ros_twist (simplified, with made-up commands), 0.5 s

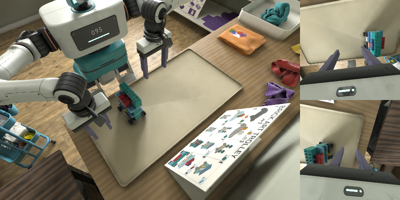R 494 -183 194, 0 0 -100, 8 -100 0, 48. L 389 131 225, 0 -1 -100, 8 -100 1, 90. Base. Camera 804 -149 761, -47 27 -84, 56 83 -5

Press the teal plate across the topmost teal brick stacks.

right_twist: {linear: {x: 0.000, y: 0.000, z: 0.000}, angular: {x: 0.00, y: 0.00, z: 0.00}}
right_gripper: {position: 0.048}
left_twist: {linear: {x: 0.000, y: 0.010, z: -0.001}, angular: {x: 0.00, y: 0.00, z: 0.00}}
left_gripper: {position: 0.090}
cmd_vel: {linear: {x: 0.000, y: 0.000}, angular: {z: 0.000}}
